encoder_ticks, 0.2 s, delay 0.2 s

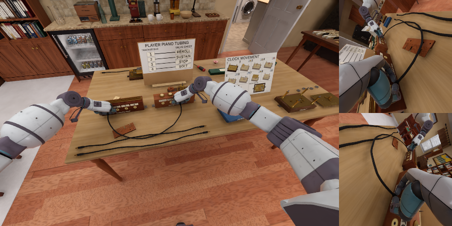R joints 61 40 -54 82 81 -53 -75, 785 -173 844, 42 -2 -91, -1 100 -3, 0, tips 26 44 134, 27 71 136, 9 55 79. L joints 55 51 -49 84 88 -51 -79, 756 324 844, 40 7 -91, -11 99 3, 0, tips 26 -43 134, 28 -70 135, 9 -55 79. Torso joints 530. Base. Head -8 50. Camera 150 -11 1502, 64 -9 -77, -14 -99 0
2740,2499,1428,2985,2965,1447,1196,0,26,44,134,27,71,136,9,55,79,2674,2629,1493,3002,3048,1463,1146,0,26,-43,134,28,-70,135,9,-55,79,530,0,0,2048,1958,2617

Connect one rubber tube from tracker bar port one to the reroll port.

2733,2491,1444,2958,3007,1455,1160,0,28,64,123,32,51,123,9,55,79,2669,2619,1506,2977,3083,1466,1116,0,28,-63,123,31,-50,122,9,-55,79,531,0,0,2048,1958,2617
